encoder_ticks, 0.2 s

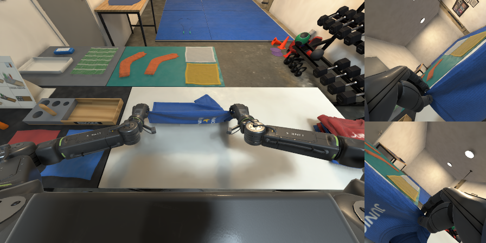R joints 58 69 -96 123 -20 -57 104, 507 -256 120, 52 0 -85, 85 0 52, 1, tips 14 35 103, 18 49 105, 3 48 105, -11 44 102, -23 45 92. L joints 43 56 -80 124 -18 -67 91, 509 180 120, 52 0 -85, -85 0 -52, 0, tips 13 -35 103, 17 -47 105, 4 -46 104, -11 -42 102, -23 -44 92. Torso joints 764. Base. Head 0 57. Camera 123 0 621, 55 0 -84, 0 -100 0
2703,2834,951,3451,1815,1401,3231,1,14,35,103,18,49,105,3,48,105,-11,44,102,-23,45,92,2541,2688,1143,3460,1844,1290,3085,0,13,-35,103,17,-47,105,4,-46,104,-11,-42,102,-23,-44,92,764,0,0,2048,2047,2694

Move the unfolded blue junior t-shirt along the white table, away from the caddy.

2672,2836,916,3457,1745,1377,3280,0,14,42,100,17,43,103,3,45,104,-10,44,102,-23,46,92,2504,2692,1109,3463,1769,1278,3131,0,13,-41,101,17,-41,103,4,-45,104,-11,-43,102,-23,-44,92,765,0,0,2048,2047,2694
